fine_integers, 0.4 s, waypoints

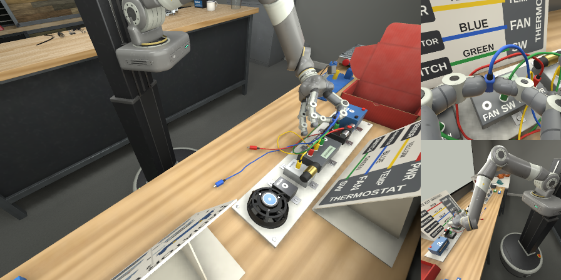R 758 -119 950, 48 -77 -43, -85 -53 2, 7, tips 0 -18 157, 30 94 176, 0 13 160, -30 94 177. Base. Camera 544 -732 1356, -25 70 -67, 95 29 -5
75767,-11884,95048,20107,-10955,12525,699,0,-1765,15714,3034,9447,17602,0,1264,16011,-3034,9417,17668,0,0,0

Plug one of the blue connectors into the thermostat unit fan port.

75695,-11939,92617,19984,-10745,12746,0,0,-1169,15411,3034,9411,17617,0,264,15461,-3034,9409,17675,17,0,-1
